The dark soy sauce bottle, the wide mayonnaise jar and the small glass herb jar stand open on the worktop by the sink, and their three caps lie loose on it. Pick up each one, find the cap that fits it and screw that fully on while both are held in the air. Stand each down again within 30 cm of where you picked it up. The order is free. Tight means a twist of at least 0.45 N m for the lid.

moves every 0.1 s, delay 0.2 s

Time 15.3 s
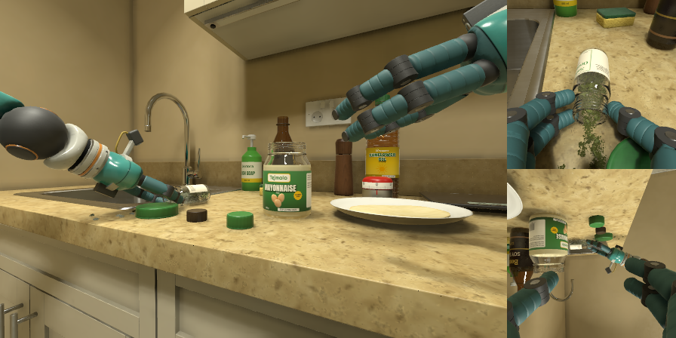C501 R530489315428539557438500422068t500457646i512542647m488542647e625471228 L459515376555545570578501438031t500524646i512475647m488478647e375462288

Lm500508499
hold
Lt500498500i500501500m500504499
L500503499499501499500t500486495i500510497m500511495
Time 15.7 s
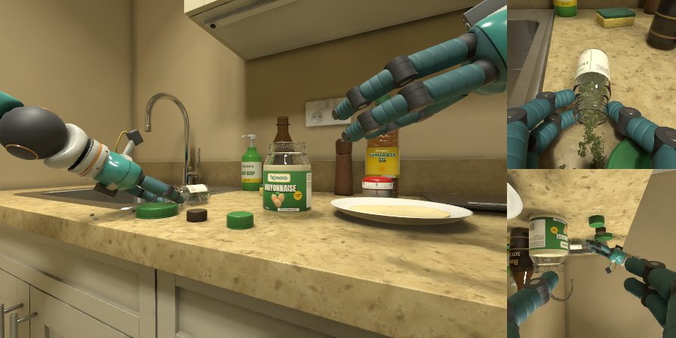C501 R530489315428539557438500422068t500457646i512542647m488542647e625471228 L459515376555545570578501438030t500525646i512475647m488480648e375462288

Lt500476490i500518494m500519492
Lt500472486i500522492m500525489
Lt500474488
Li500522492
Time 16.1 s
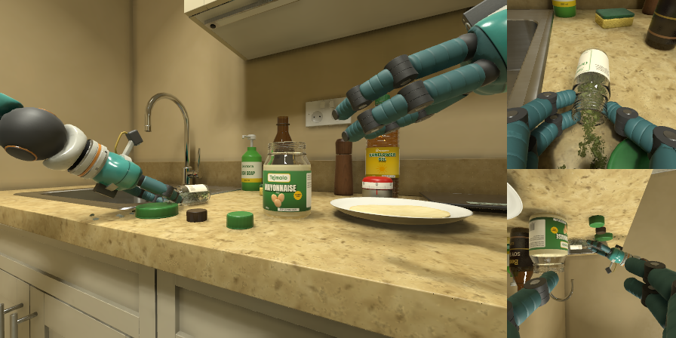C501 R530489315428539557438500422068t500457646i512542647m488542647e625471228 L459515376556545570578501437024t500520644i512477646m488481647e375462288

L500502499t500476489
hold
hold
hold
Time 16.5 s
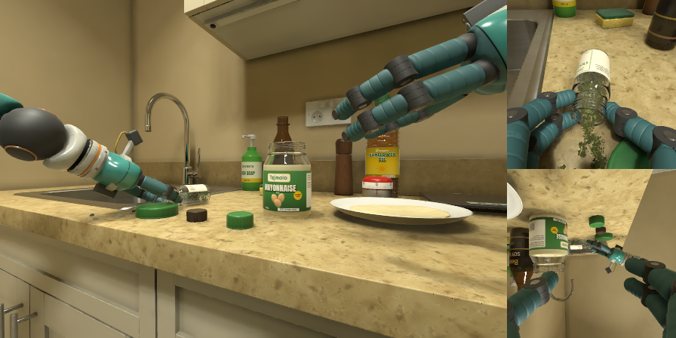C501 R530489315428539557438500422068t500457646i512542647m488542647e625471228 L459515376556545570578500437023t500520644i512477646m488482647e375462288

L500501499t500487496i500512497m500513496
L500500499t500499500i500501500m500501500
L499498499t500501500i500499500m500499500
L498496500t500502500i500497500m500497500
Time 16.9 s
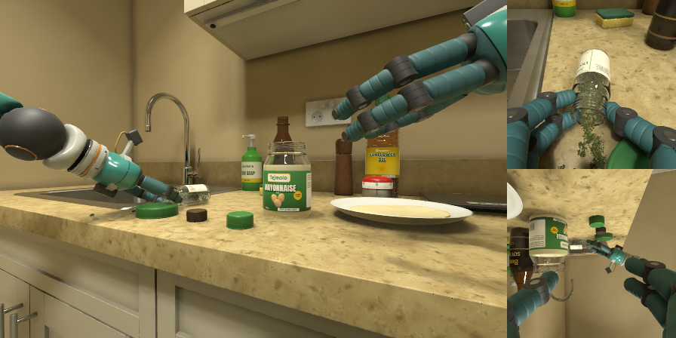C502 R530489315428539557438500422068t500457646i512542647m488542647e625471228 L459515375556545569578500437025t500521645i512477646m488481647e375462287

Lt500502499
Li500498500
Li500500499
Li500502500
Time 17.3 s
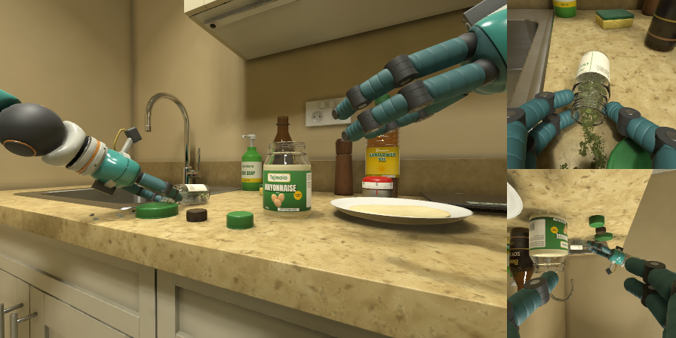C502 R530489315428539557438500422068t500457646i512542647m488542647e625471228 L458514375556545569578500437031t500524644i512474646m488478647e375461287

Lt500499500m500500499
hold
hold
hold
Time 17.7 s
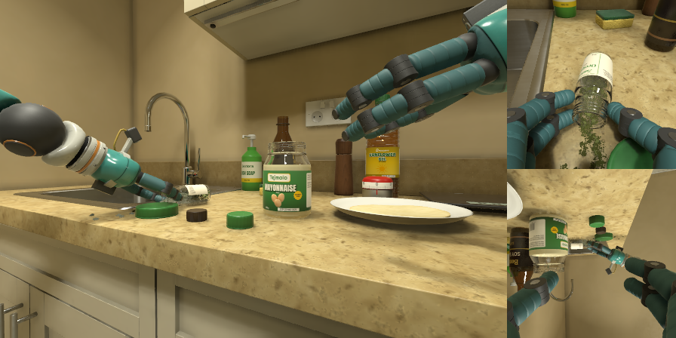C502 R530489315428539557438500422068t500457646i512542647m488542647e625471228 L458514375556545569578500437031t500524644i512475646m488477647e375461287

Lt500503501i500504500
hold
Li500504500
Li500504500
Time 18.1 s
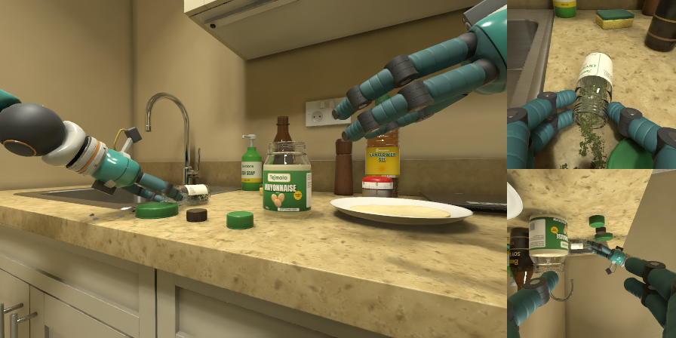C502 R530489315428539557438500422068t500457646i512542647m488542647e625471228 L458514375556545569578500437031t500526645i512478646m488477646e375461287

Li500504500
Li500504500
Lt500493499i500505499m500505499
Lt500483495i500511496m500513497
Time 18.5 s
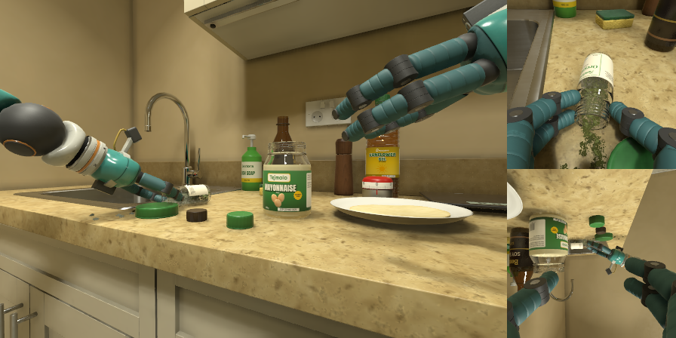C502 R530489315428539557438500422068t500457646i512542647m488542647e625471228 L458514375556545569578500437031t500527645i512481647m488477646e375461287

Lm500511497
Lt500483494i500513495m500512496
Lt500482493i500515494m500513495
Lt500480493i500517494m500515495
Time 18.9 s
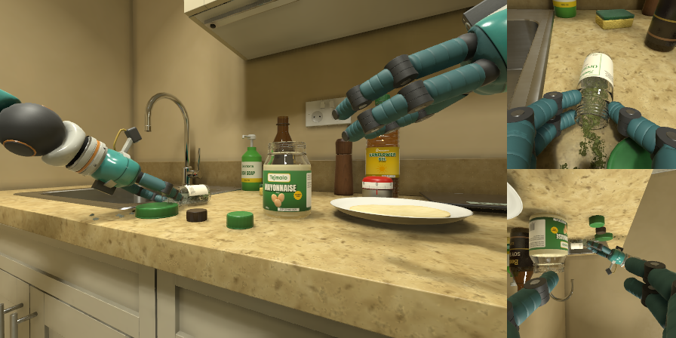C502 R530489315428539557438500422068t500457646i512542647m488542647e625471228 L458514375556545569578500437026t500524645i512482646m488480646e375461287

Lt500481493
hold
hold
L499495501496499501500
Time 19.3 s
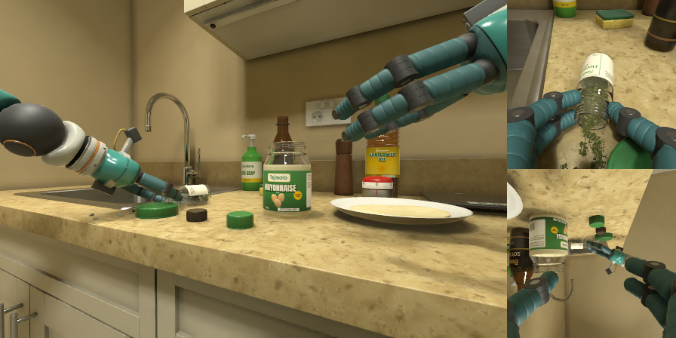C502 R530489315428539557438500422068t500457646i512542647m488542647e625471228 L458514375556545569578500437025t500524645i512482646m488480646e375461287

L499490503492499501500
L501490502491499502500
L502488502490499501500
L502486502488498500500t500480492i500517493m500516494
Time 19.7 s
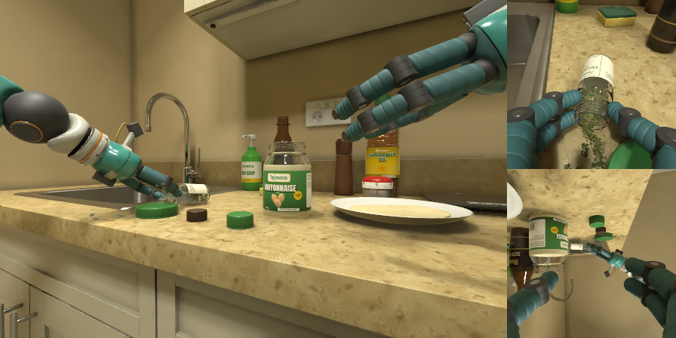C502 R530489315428539557438500422068t500457646i512542647m488542647e625471228 L458512376554553565579495438025t500524645i512482647m488480646e376455288

L502486502487498500500t500477491i500519492m500518493
L503486501486499500500t500474489i500520491m500520492
L504482501481497499500t500473488i500521490m500521491
L506474501472493498500
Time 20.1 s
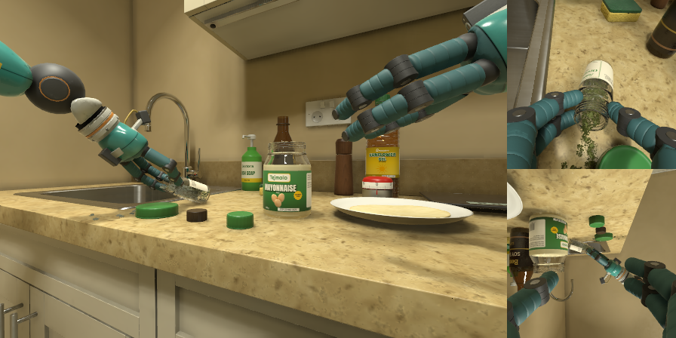C502 R530489315428539557438500422068t500457646i512542647m488542647e625471228 L459506376553565555580484442024t500523645i512484646m488480646e378453290

L511467498465489498500m500521492
L515465493460484497500
L519466488459478497500
L524469483459473497500
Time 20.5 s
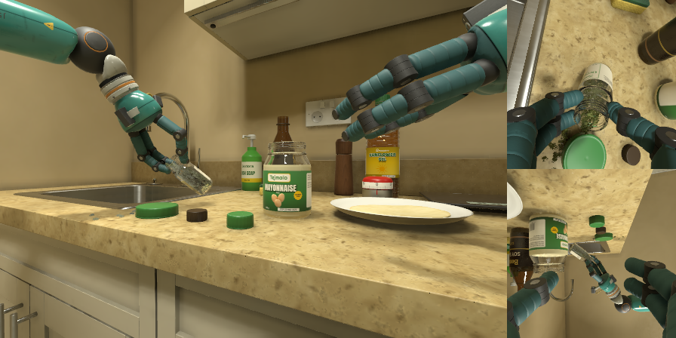C502 R530489315428539557438500422068t500457646i512542647m488542647e625471228 L463493374549584525586458470024t500523645i512484646m488481646e386452302

L528475477460469497500e527491523
L532481472462465498500
L534485468465461499500
L534491466468458500500
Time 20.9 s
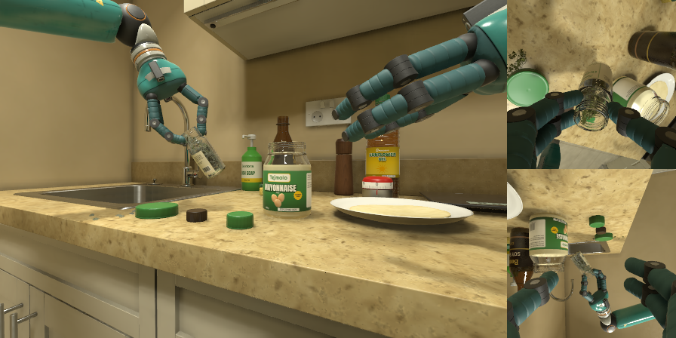C502 R530489315428539557438500422068t500457646i512542647m488542647e625471228 L475482363549587494582456537024t500523645i512484646m488481646e398449312

L533494466473458501500
L532494467478459502500
L531494469481459503500
L530495471485461503500
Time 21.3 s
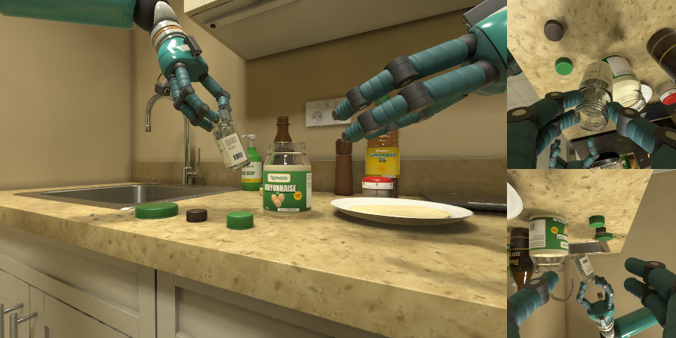C502 R530489315428539557438500422068t500457646i512542647m488542647e625471228 L488479350553584489548481586024t500523645i512484646m488481646e399448313

L529496472487462503500e507488500
L528496473490463502500
L528495474492463503500
L527497476493465503500
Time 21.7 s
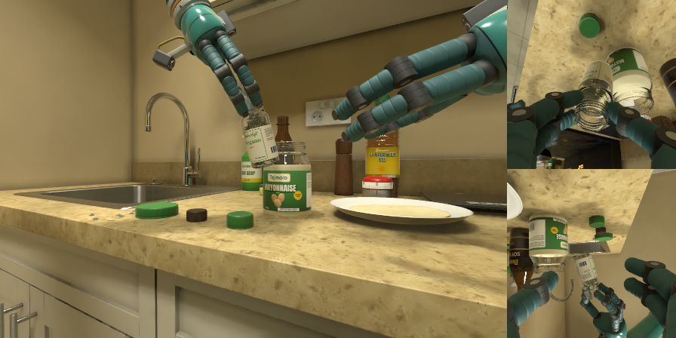C502 R530489315428539557438500422068t500457646i512542647m488542647e625471228 L502477336551586505485504599024t500523645i512484646m488480646e402443313

L525498478495468502500
L522498481497472501500
L518498484498477500500
L512499490498484500500
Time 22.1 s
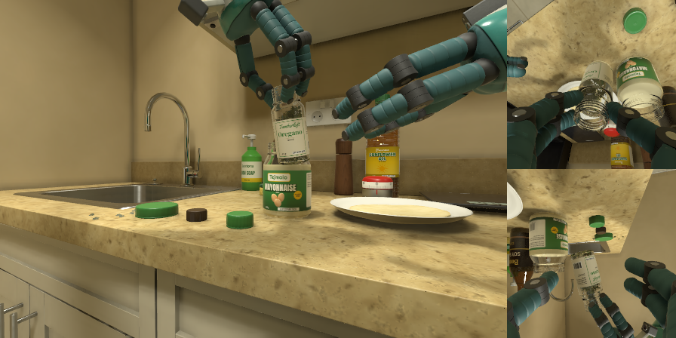C502 R530489315428539557438500422068t500457646i512542647m488542647e625471228 L513476327542588521441509580024t500523645i512484646m488480646e414435317

L505500496499493500500
hold
hold
hold
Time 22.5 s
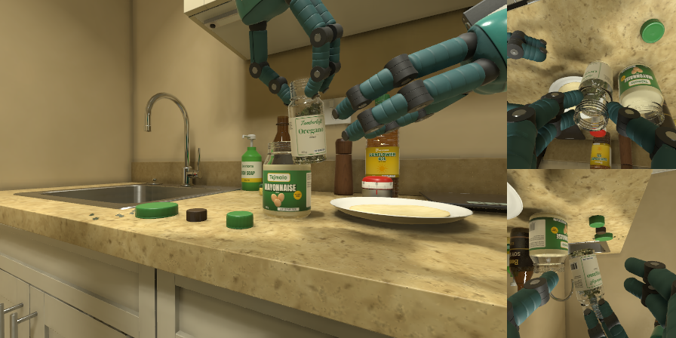C502 R530489315428539557438500422068t500457646i512542647m488542647e625471228 L516476324539589526430510571024t500523645i512484646m488480646e419432317

hold
hold
L507500495497500502500e509493500
L514500490493500503500
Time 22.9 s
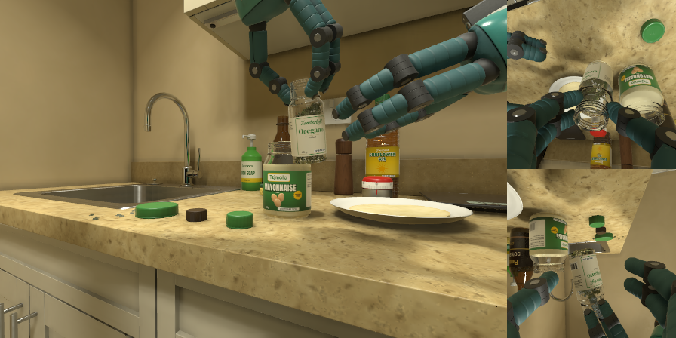C502 R530489315428539557438500422068t500457646i512542647m488542647e625471228 L516476324539589526430510571024t500523645i512484646m488480646e419432317

L521500486490501504500
L524502484489502505500
L521501485493501503500
L515500488498500501500
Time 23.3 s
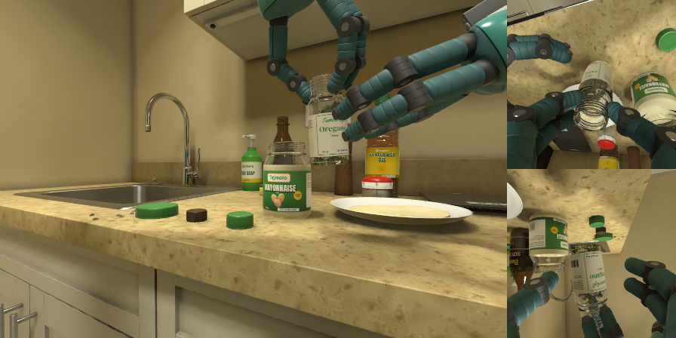C502 R530489315428539557438500422068t500457646i512542647m488542647e625471228 L524477318533593513431515571024t500523645i512484646m488480646e430429319

L507500493
L502500498
hold
hold
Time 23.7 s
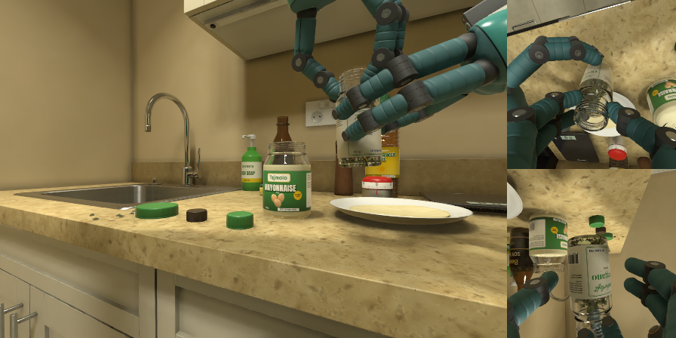C501 R530489315428539557438500422068t500457646i512542647m488542647e625471228 L528477315532594511431516570024t500523645i512484646m488480646e435428320

R499500501t500504500i500496500m500496500 L500499500
Rt500505500i500495500m500495500
R499500502t500505500i500495500m500495500
R499500502t500505500i500495500m500495500
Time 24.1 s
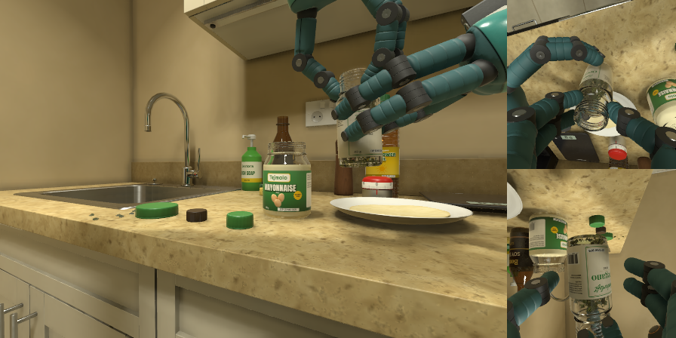C502 R530489315428539557438500422063t500460646i512539647m488539647e625471229 L528477315532594511431516570024t500523645i512484646m488480646e435428320

Rt500505500i500495500m500495500
Rt500505500i500495500m500495500
Rt500505500i500495500m500495500
Rt500505500i500495500m500495500
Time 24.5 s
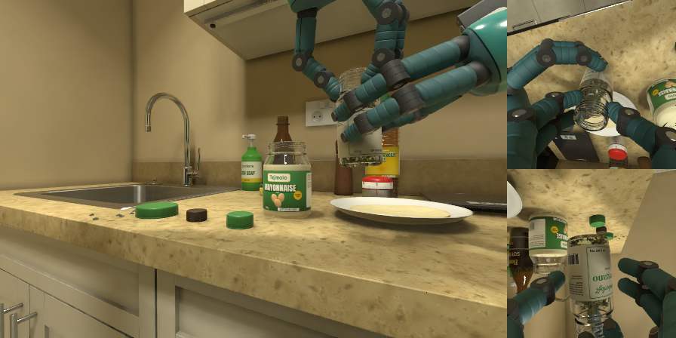C502 R529489316428539557438500422053t500465646i512535647m488535647e625471229 L528477315532594511431516570024t500523645i512484646m488480646e435428320

Rt500506500i500495500m500495500
Rt500506500i500495500m500495500
Rt500501500i500495500m500495500
Ri500495500m500495500
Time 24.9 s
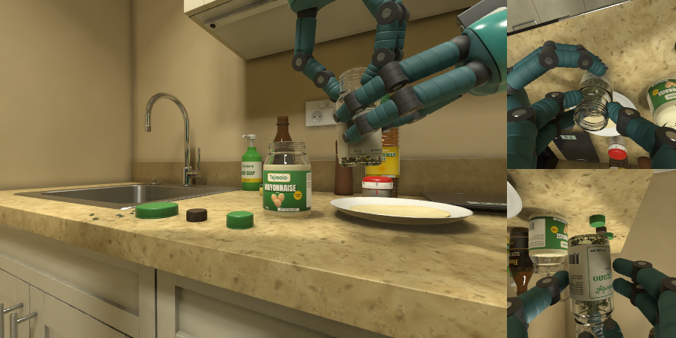C502 R529489316428539557438500422040t500471646i512528647m488528647e625471229 L528477315532594511431516570024t500523645i512484646m488480646e435428320

Rt500506498i500497499m500497499
Rt500519494i500490497m500490497
Rt500529489i500482494m500482494
Rt500531488i500478493m500479493
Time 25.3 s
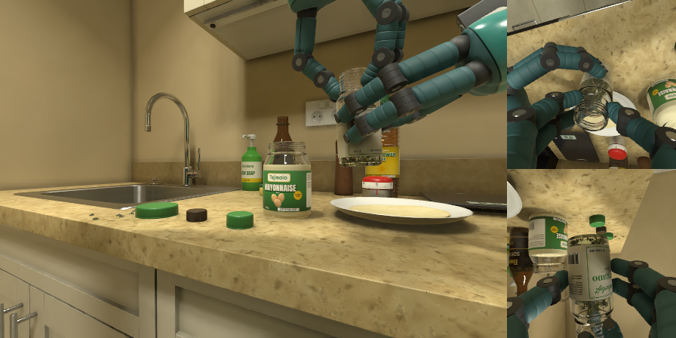C502 R529489316428539557438500422037t500472645i512526647m488526646e625471229 L528477315532594511431516570024t500523645i512484646m488480646e435428320

Rt500530488m500478493
Rt500529488
Lt500480492i500516494m500517494
Ri500477492 Lt500493498i500506498m500506498
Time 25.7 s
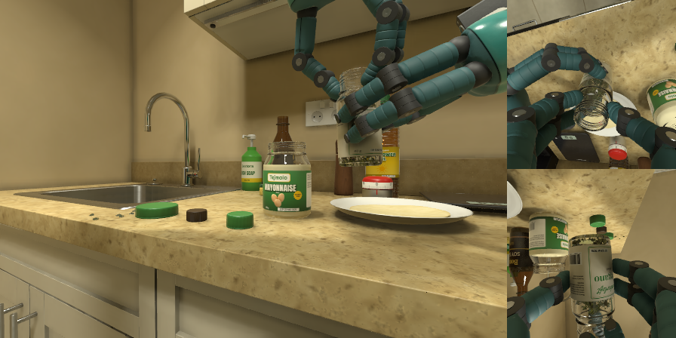C502 R529489316428539557438500422035t500474645i512526646m488526646e625471229 L528477315532594511431516570024t500523645i512484646m488480646e435428320

L500499501500499501500t500501500i500499500m500499500
L501495501497493506500t500502500i500498500m500498500
L503491501494487511500t500503500i500497500m500497500
L504489501493484513500t500504500i500496500m500496500
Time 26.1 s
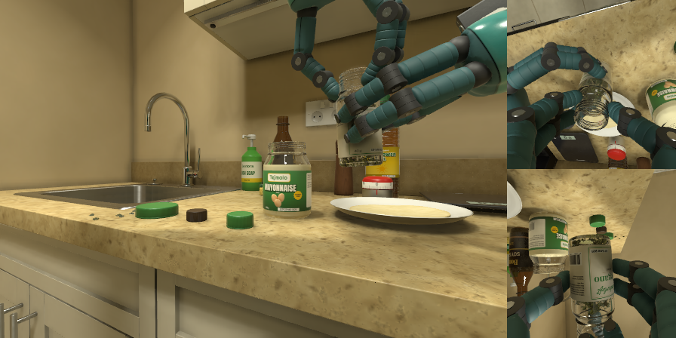C502 R529489316428539557438500422035t500473645i512526646m488526646e625471229 L528476315528595510427514567028t500525645i512482646m488479646e438427319

L503490501492484513500t500511500i500484500m500489500
L502490501492484513500t500509500
L502491501493485513500t500504500i500490500
L502494501496491508500i500497500
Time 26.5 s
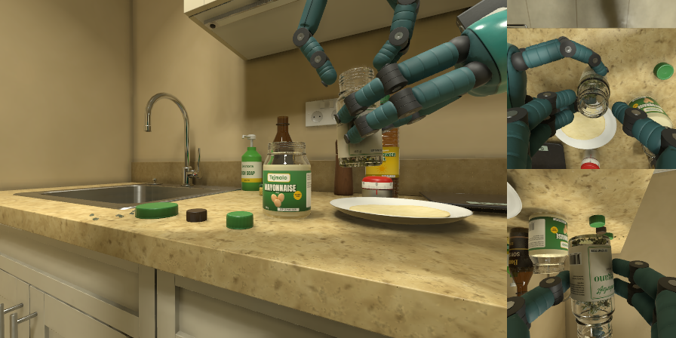C502 R529489315428539557438500422035t500474645i512526646m488526646e625471229 L529472315510599504413507549043t500532645i512472647m488472646e447424318

hold
Lm500499500
R499500500
hold
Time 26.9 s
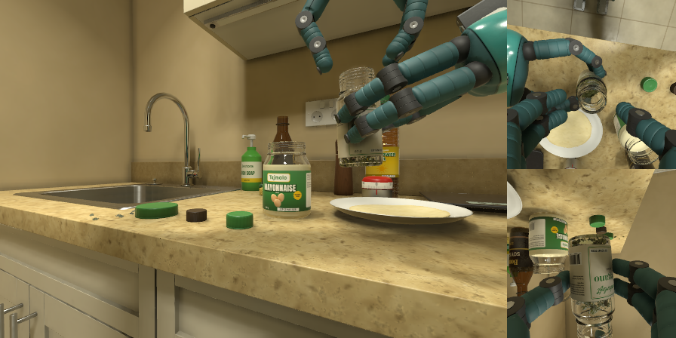C502 R529489315428539557438500422035t500474645i512526646m488526646e625471229 L529470315500600500408500539050t500534645i512466647m488467646e455422316

L499499500t500503500i500497500m500497500
L494492504
L486486510
L475488518i500499500e478498500
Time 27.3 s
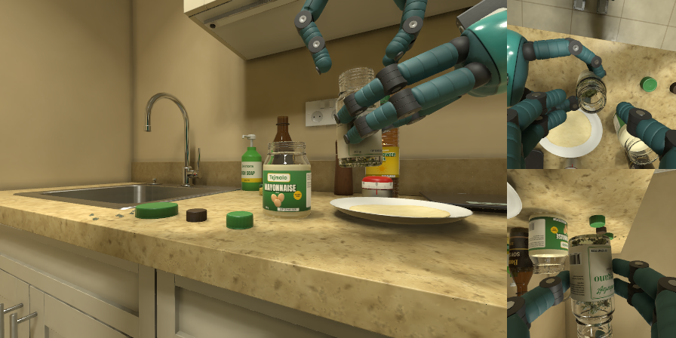C502 R529490315428539557438500422035t500474645i512526646m488526646e625471229 L528469316500600500408500539054t500536645i512465647m488465646e454422316

L466495524
L463510525
L464525524
L469536520
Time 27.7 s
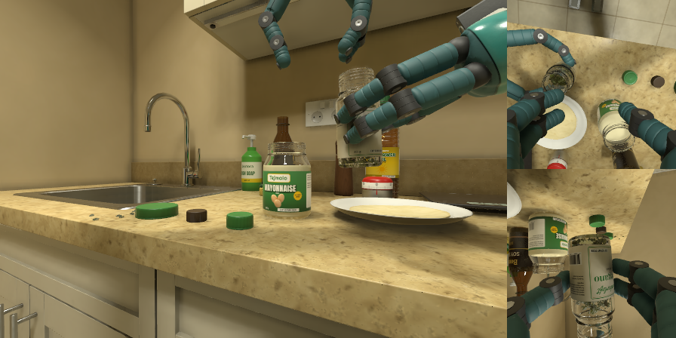C501 R529490315428539557438500422035t500474645i512526646m488526646e625471229 L517466324501600500408501539056t500537645i512464647m488464646e445422317

L473542516
L477546513
L480548512
L483549510e485516504
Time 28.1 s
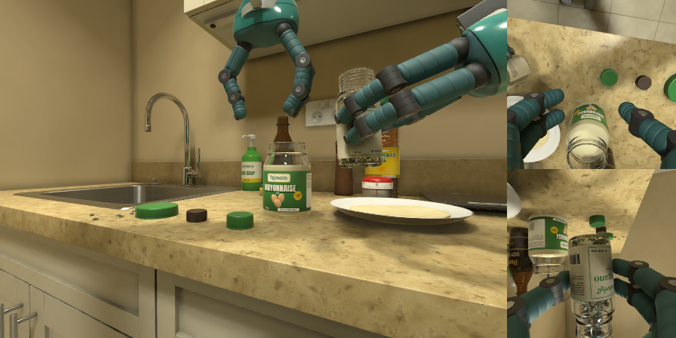C502 R529490315428539557438500422035t500474645i512526646m488526646e625471229 L503485333500600500408500539056t500537645i512464647m488464646e429433321

L487548508
L492540504
L496529501
L498515500
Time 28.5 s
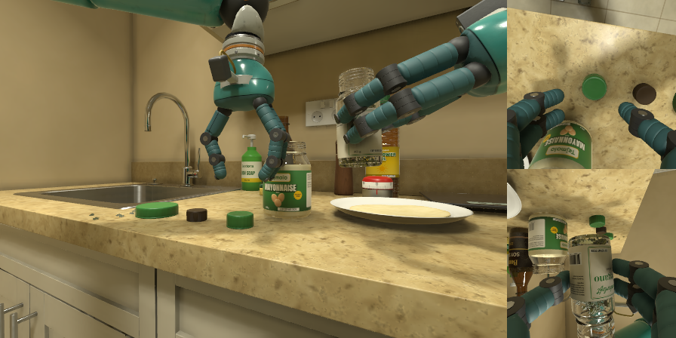C502 R529489316428539557438500422035t500474645i512526646m488526646e625471229 L497505337500600500408500539056t500537645i512464647m488464646e424440323

L499505500
hold
hold
L500509499t500495500i500505500m500505500
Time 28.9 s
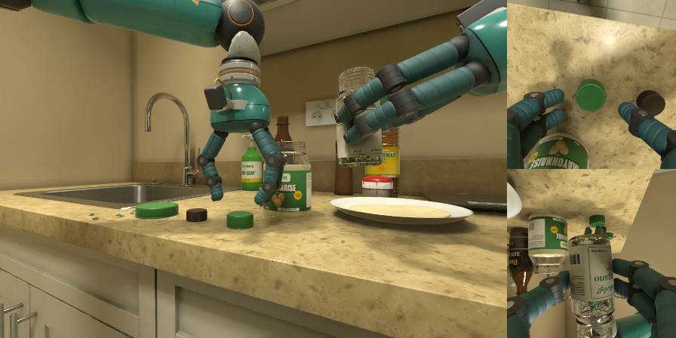C502 R529489315428539557438500422035t500474645i512526646m488526646e625471229 L497509337500600500408500539056t500537645i512464647m488464646e423441324

L500517498
L500518499i500505500
L500514500t500496500i500505500m500505500
L500509500t500496500i500505500
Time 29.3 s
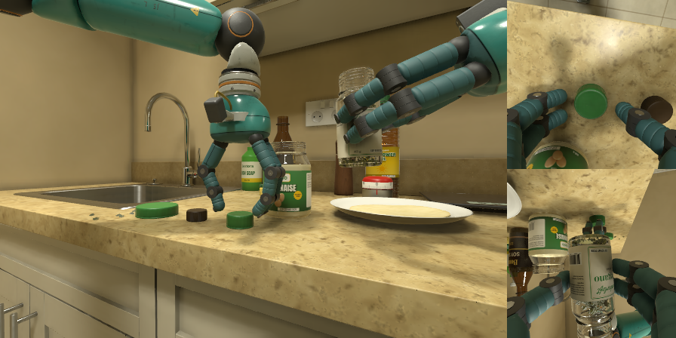C502 R529489316428539557438500422035t500474645i512526646m488526646e625471229 L497515337500600500408500539047t500533645i512468647m488468646e424443325

L500503500t500496500i500505500m500504500
Lt500496500i500505500m500504500
Lt500496500i500505500m500504500
Lt500496500i500505500m500504500
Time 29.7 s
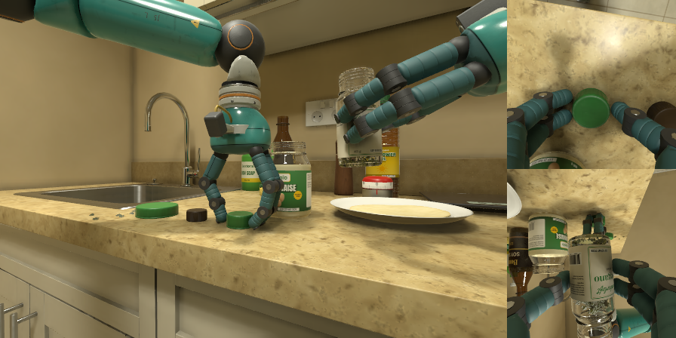C502 R529489316428539557438500422035t500474645i512526646m488526646e625471229 L497517337500600500408500539038t500528645i512474647m488473646e424444325

Lt500499500i500505500m500504500
Li500501500m500500501
Lt500489497i500508497m500507498
Lt500478492i500516494m500515495
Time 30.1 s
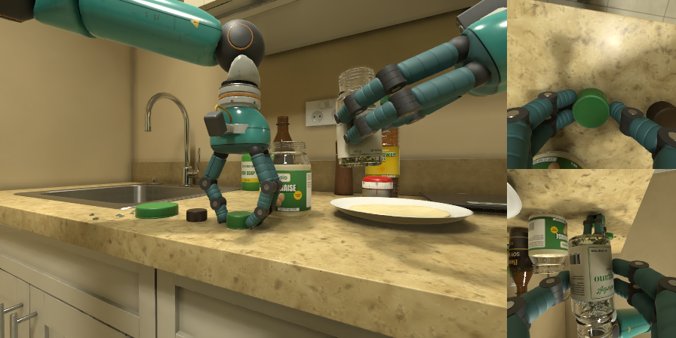C502 R529489316428539557438500422035t500474645i512526646m488526646e625471229 L497517337500600500408500539034t500527645i512477647m488476647e424444325

Rm500477492 Lt500471488i500522492m500521492
hold
Li500523491m500521492
hold
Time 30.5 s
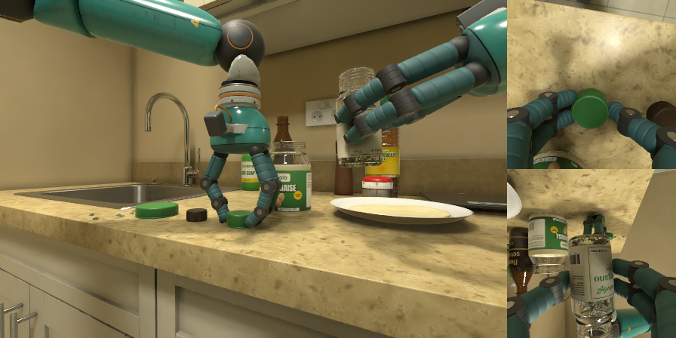C502 R529489316428539557438500422035t500473645i512526646m488526646e625471229 L497517337500600500408500539029t500524645i512478646m488477646e424444325

hold
L500489499
L501476499
L505464498e503484494
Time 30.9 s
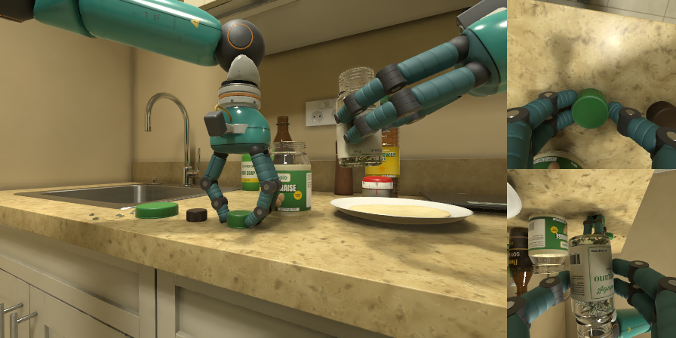C502 R529490316428539557438500422035t500473645i512526646m488526646e625471229 L497515337500600500408500539029t500524645i512478646m488477646e424443325

L508457495
L511452493
L513453491
L515453490
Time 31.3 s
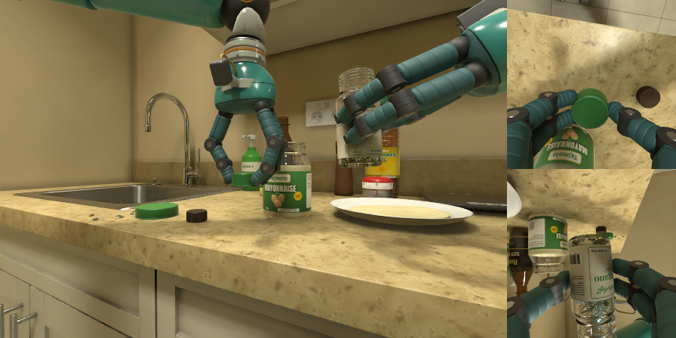C502 R529490315428539557438500422035t500473645i512526646m488526646e625471229 L499500335500600500408500539029t500524645i512478646m488477646e425438323

L517454489
L519456487
L522459484e524479491
L526466480
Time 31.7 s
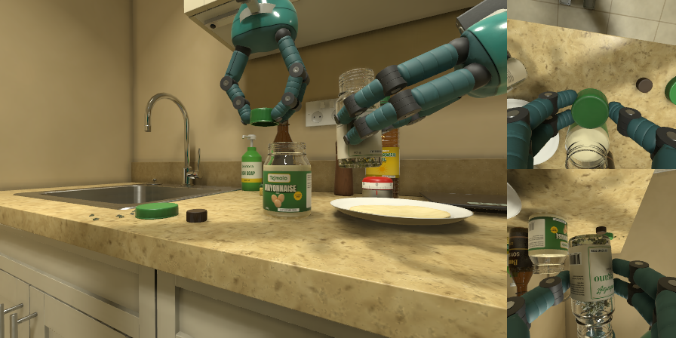C502 R529490316428539557438500422035t500473645i512526646m488526646e625471229 L506479330500600500408500539029t500524645i512478646m488477646e431431320

L530474476
L533487474
L533498474
L527505481
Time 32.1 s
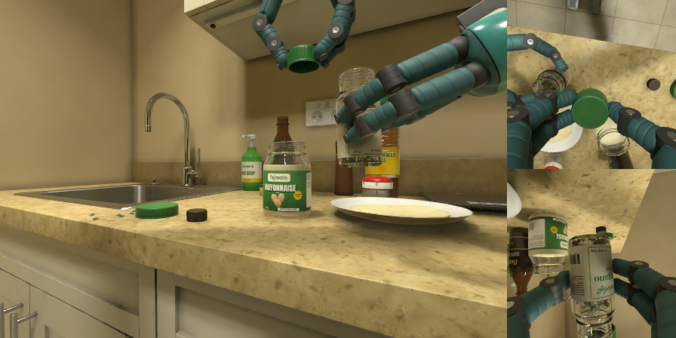C501 R529489316428539557438500422035t500473645i512526646m488526646e625471229 L517466321500600500408500539029t500524645i512478646m488477646e442423317

L518509491
L509507497
hold
hold
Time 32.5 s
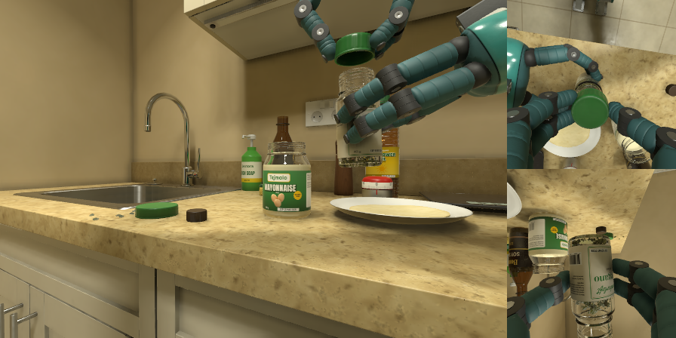C502 R529490315428539557438500422035t500473645i512526646m488526646e625471229 L528468314500600500408500539029t500524645i512478646m488477646e454421315

hold
L500502501
L500504502
L500505503
